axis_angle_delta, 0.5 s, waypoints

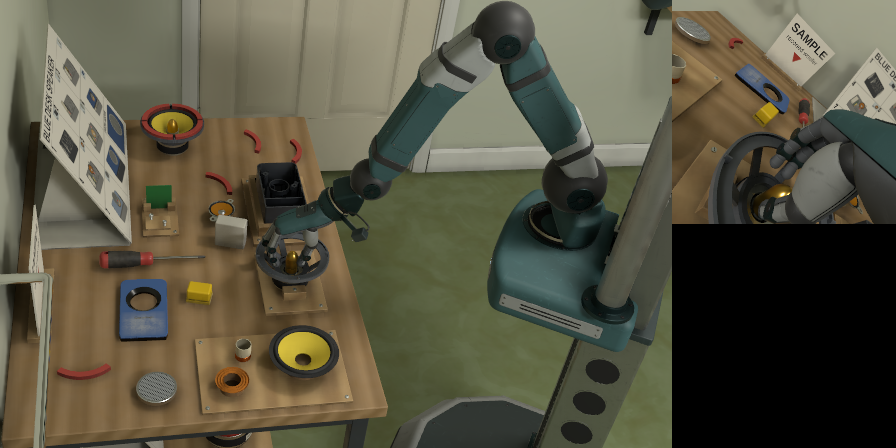R 516 211 67, 11 5 -99, 91 39 12, 31, tips 11 20 125, 24 67 126, 6 66 125. Base. Camera 37 1463 1278, 23 -74 -64, -92 -38 10

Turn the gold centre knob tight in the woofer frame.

position: -2.0 -1.1 0.0; rotation: -0.09 -0.25 -0.97 0.4; gripper: 2.4; thumb: 0.4 0.7 0.0; index: 0.0 0.0 0.0; middle: 0.0 0.0 0.0
base: 0.0 0.0 0.0
